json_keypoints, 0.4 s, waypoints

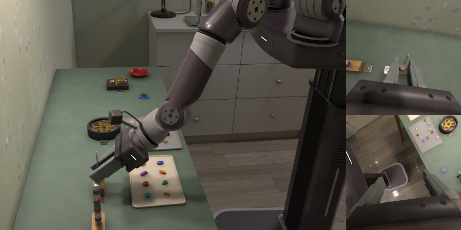R 280 -45 290, 6 43 -90, 98 -21 -4, 94. L 607 423 52, 77 2 -64, 2 -100 0, 23. Base. Camera 504 1166 582, -8 -89 -46, -100 7 3
{"right": {"points": [273.7, -96.8, 398.6, 224.7, -33.4, 292.6, 336.1, -56.9, 288.3]}, "left": {"points": [515.0, 420.5, 129.3, 607.4, 400.8, 52.2, 606.4, 444.2, 52.1]}, "base": [0.0, 0.0, 0.000]}

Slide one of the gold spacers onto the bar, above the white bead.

{"right": {"points": [273.5, -97.0, 398.6, 224.6, -33.5, 292.6, 336.1, -57.0, 288.4]}, "left": {"points": [495.2, 420.2, 139.4, 587.4, 401.2, 62.2, 586.8, 441.6, 62.1]}}
